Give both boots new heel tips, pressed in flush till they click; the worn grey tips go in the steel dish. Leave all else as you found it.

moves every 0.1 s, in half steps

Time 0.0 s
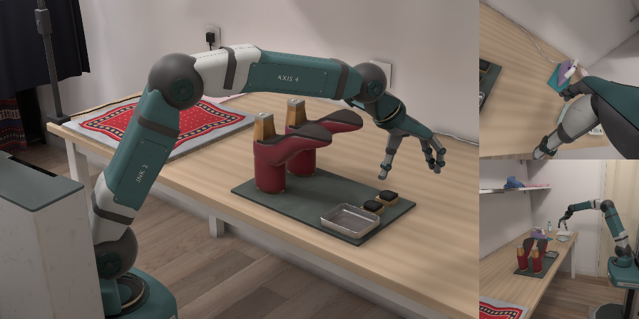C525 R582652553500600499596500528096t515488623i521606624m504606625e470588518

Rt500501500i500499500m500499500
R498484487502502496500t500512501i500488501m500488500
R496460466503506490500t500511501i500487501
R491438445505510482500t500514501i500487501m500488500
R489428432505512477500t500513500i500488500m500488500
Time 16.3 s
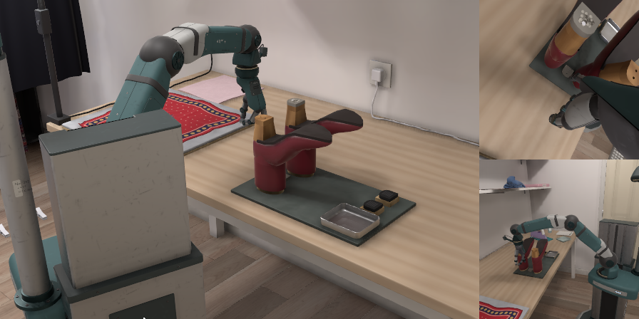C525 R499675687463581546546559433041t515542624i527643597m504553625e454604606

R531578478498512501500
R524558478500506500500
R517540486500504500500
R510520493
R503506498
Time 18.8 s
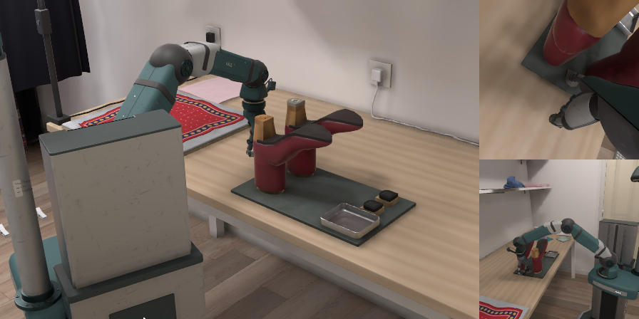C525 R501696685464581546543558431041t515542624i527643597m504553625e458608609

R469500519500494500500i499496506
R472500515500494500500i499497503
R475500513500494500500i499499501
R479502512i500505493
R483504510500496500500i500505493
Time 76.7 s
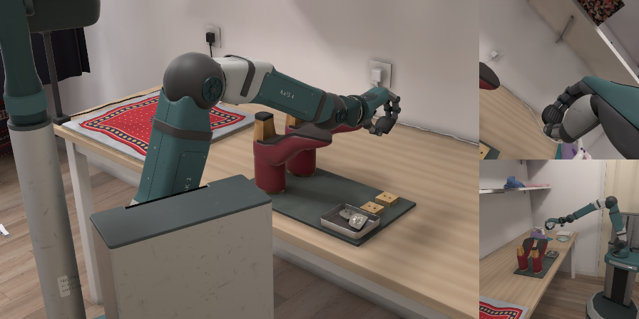C525 R577642595545579541559439553033t516522624i521570625m504570625e479583502

B511500500
B522500500
R498500504499500498500 B534500500
B544500500
B553500500
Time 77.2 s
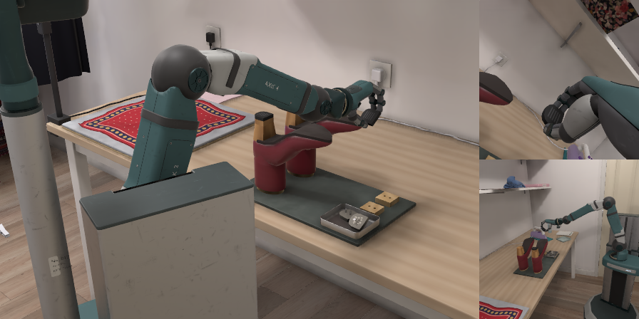C525 R570642610546579541558438553033t516522624i521570625m504570625e472583514

R498502501 B560500500
B565500499
B567500499
B566500499
B564500500
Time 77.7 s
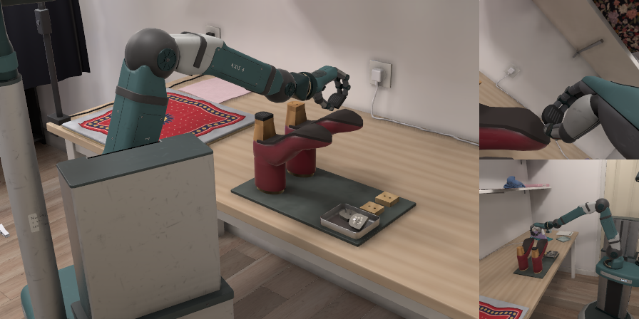C525 R554643640546579541559438553033t516522624i521570625m504570625e457583544

B560500500
B553500500
B544500500
B534500500
B523500500
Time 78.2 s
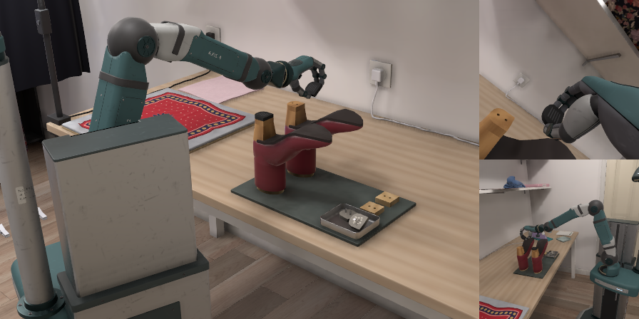C525 R543643662546579541559438553033t516522624i521570625m504570625e445583567

B511500500
hold
R500498497
hold
hold
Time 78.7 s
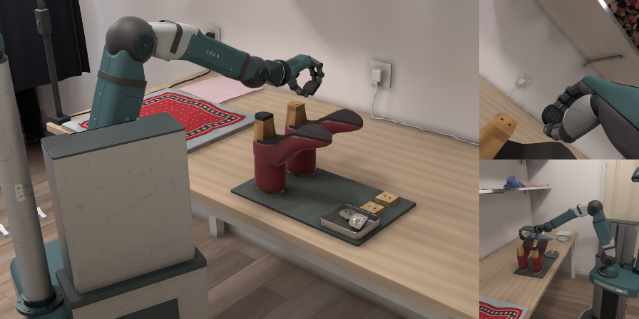C525 R542643663546579541559438553033t516522624i521570625m504570625e444583570

hold
R501504504491500511500
R500508507481500521500
R501508509477500526500
R503508508475500527500
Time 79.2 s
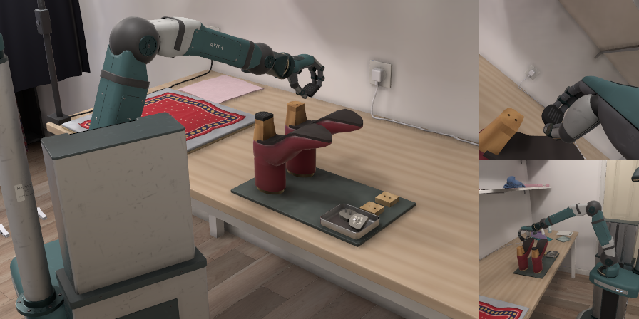C525 R542645664533590530566455560033t516522624i521570625m504570625e445584571

R503510508475500527500
R501510509475500527500
R501510509477500526500
R501510509477500526500
R501510509477498526500
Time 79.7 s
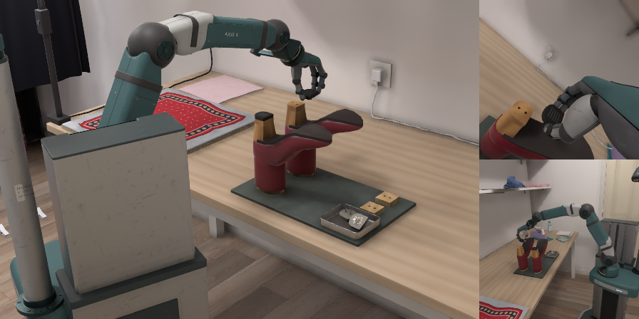C525 R541648665509599509573487567033t516522624i521570625m504570625e452589578

R501510509476498525500
R501508504484500516500
Rt501523495m500492498
hold
hold
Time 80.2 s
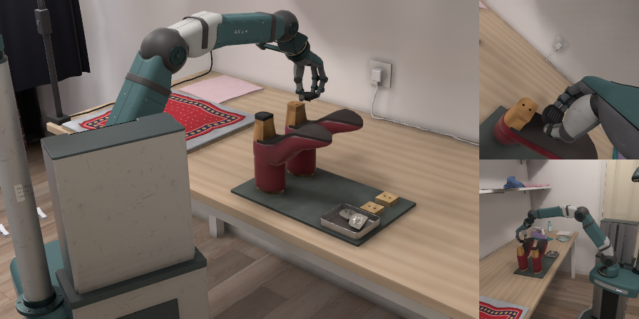C525 R541649666500600500574500568033t516522624i521570625m504570625e458593583

R484502519500496500500
R465502534500492500500
R460502538500490500500
R469504532500492500500
R479506522
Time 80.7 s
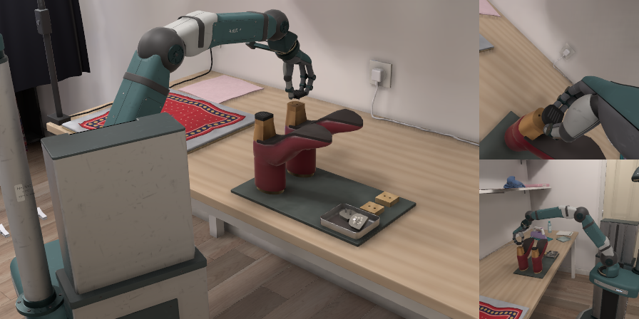C525 R534650673500600500569500572033t516522625i521570625m504570626e456593585

R488508511500498500500
R495510503
R500510500
R502508499
R502508499
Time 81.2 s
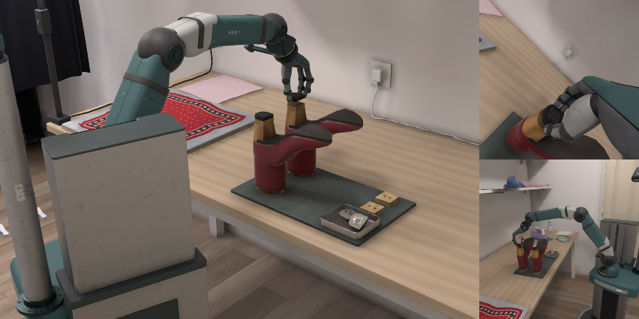C525 R533652674500600500569500573034t516521625i521570625m504570626e456593586

R500506500
R500506500
R500508500
R500512500
R500514500
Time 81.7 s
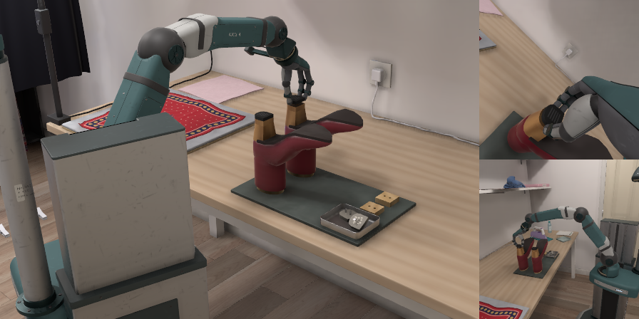C525 R533654674500600500569500573034t516521625i521570625m504570626e456593586

R500516500
R500514500500500500500
hold
hold
R500514500t502528491i500484496m500490497
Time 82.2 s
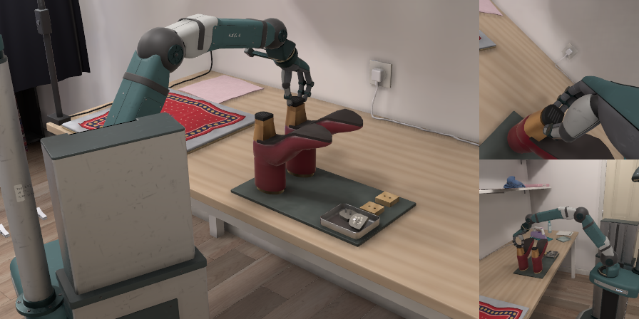C525 R533655674500600500569500573034t516521625i521570625m504570626e456593586

R500520500t503536487i500478494m500488496
R498524501t503537486i500478493m500487495
R498526501
R498524501i498477492
R500518500i498477493
R500512500
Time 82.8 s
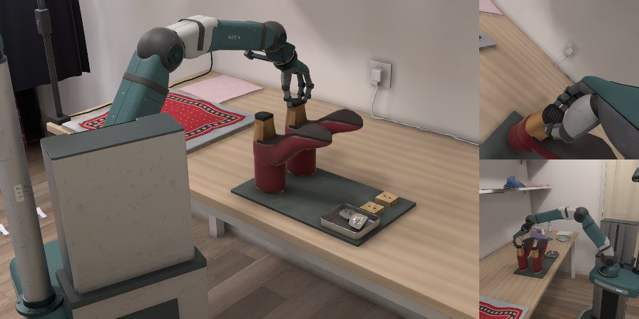C525 R533656674500600501569499573033t516522624i521570625m504571625e456593586

R500504500
R500500500
R500496500
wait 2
R500498500t502528491i499482495m500490497
R500500500t501510498i500494499m500496499
R500498500t500499500i500501500m500501500
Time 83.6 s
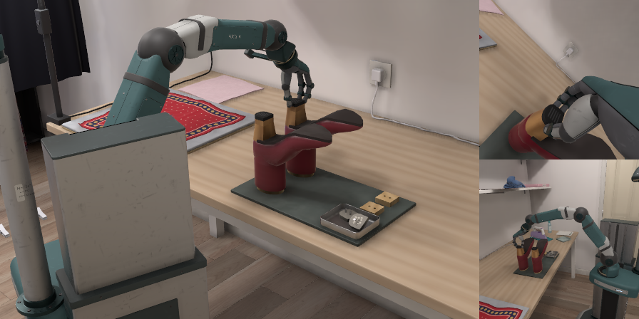C525 R533656674500600500569500573034t516522624i521571625m503571625e456593586

Rt500497500i500503500m500503500
R500496500t500496500i500505500m500505500
R500492500t500484499i500517499m500515499
R500476500t500475499i500524499m501522500
R499458496502500499500t500481500i500519500m501519500
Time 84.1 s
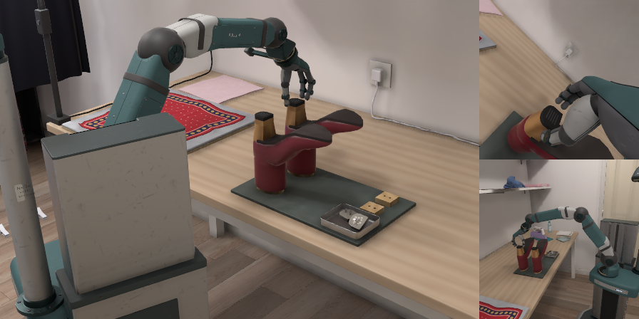C525 R533654674500600500569500573066t516506624i521588625m503586625e456593586

R492440481507502493500i500509500
R484430467515502487500
R478442455519502482500
R476462448521502478500
R476474446523504477500t500501500
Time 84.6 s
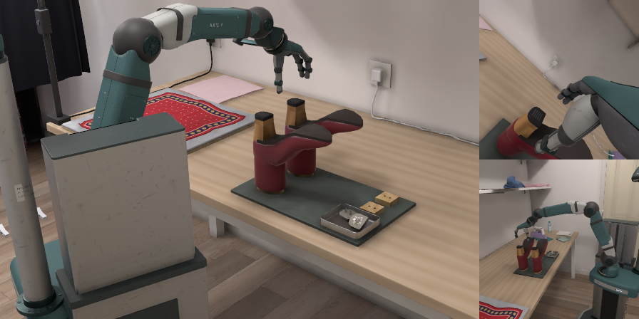C525 R530639666513598513569481570086t515496624i521597625m504597626e444584573

R475474444524504475500
R475476444523504477500
R475478447523504477500
R477480450521504478500
R480482455518504480500
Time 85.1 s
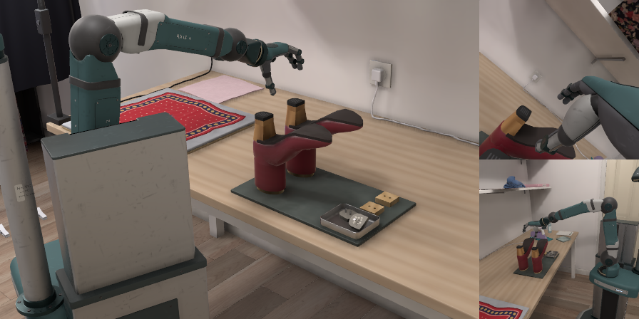C525 R524632652535588533564452560085t516497624i521597625m504597626e428579556

R489490474511502488500
R498496490
R502500499
hold
hold
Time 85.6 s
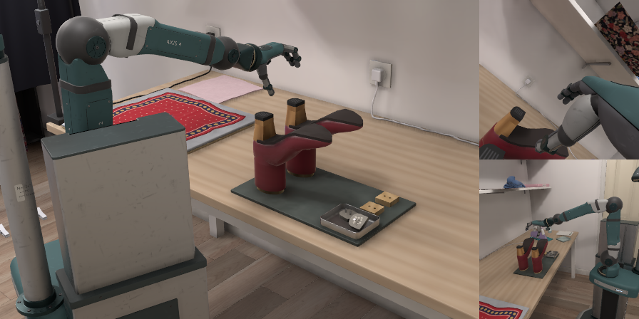C525 R523631649540584537561445557085t516497624i521597625m504597626e424579552

hold
hold
hold
hold
hold
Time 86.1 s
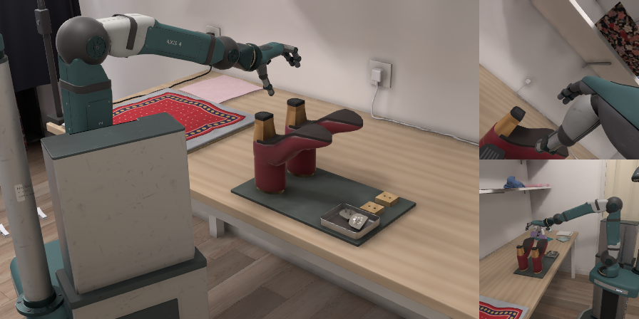C525 R523631649540584537561446557085t516497624i521597625m504597626e424579552

done
